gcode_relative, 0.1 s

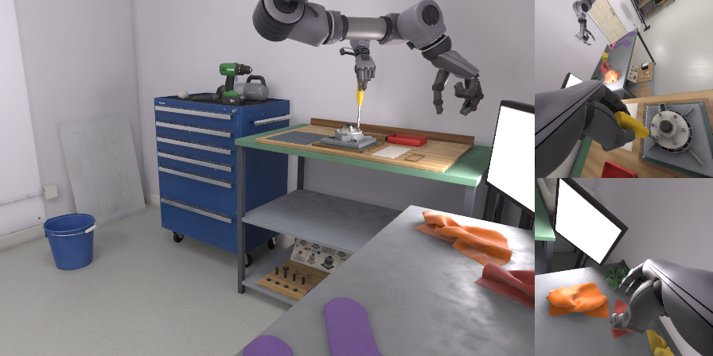R 381 -400 1120, 0 0 -100, 98 -18 0, 41, tips 15 19 124, 23 75 126, 5 75 125, -11 40 66, -27 38 59. L 466 429 1104, 6 0 -100, 15 99 1, 20, tips 16 -28 124, 22 -64 125, 5 -62 125, -12 -43 56, -28 -40 50. Base. Camera -207 -1330 1243, 15 95 -29, 99 -15 1

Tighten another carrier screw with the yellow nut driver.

T1 G91 G1 X0.0 Y0.0 Z0.0 A0.0 B0.0 C0.0 S41.7
T2 G91 G1 X0.7 Y0.3 Z0.0 A0.0 B0.1 C12.8 S4.9
